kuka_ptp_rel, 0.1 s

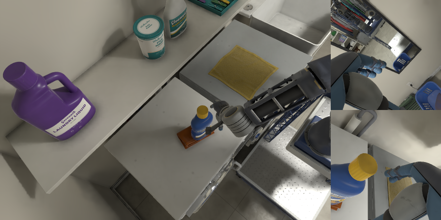R joints 67 21 29 111 126 -64 -60, 456 -512 311, 0 0 -100, -61 -79 0, 81, tips 13 -11 103, 20 89 104, 6 89 105, -9 34 56. L joints -14 -8 35 49 -24 110 36, 388 -51 776, 0 0 -100, -100 0 0, 81, tips 13 10 103, 18 -89 104, 3 -89 105, -11 -90 102. Torso joints 654. Camera 798 -367 1087, -26 -37 -89, -68 73 -10

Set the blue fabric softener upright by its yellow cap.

R: PTP_REL {A1 -0.47, A2 -0.49, A3 0.32, A4 0.76, A5 0.17, A6 -0.01, A7 0.47}
